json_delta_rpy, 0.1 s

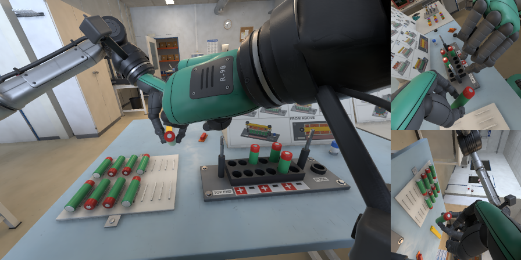R 480 50 175, 77 14 -62, -9 99 11, 15, tips 15 25 124, 15 68 125, 6 43 74, -10 41 66, -22 39 59. L 526 111 126, -26 1 -96, -23 97 7, 6, tips 16 -32 124, 16 -61 125, 6 -45 63, -10 -43 56, -22 -42 50. Base. Head 9 4. Camera 267 14 270, 89 15 -43, 14 -99 -6

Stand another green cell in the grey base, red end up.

{"right": {"position": {"x": -4.9, "y": 8.0, "z": 2.3}, "rotation": {"roll": -0.2, "pitch": -2.2, "yaw": 2.3}, "index": {"index_x": -0.2, "index_y": 1.0, "index_z": -0.5}}, "left": {"position": {"x": -2.3, "y": -2.6, "z": 2.7}, "rotation": {"roll": -0.5, "pitch": 1.5, "yaw": 0.2}, "grip": 0.00}}
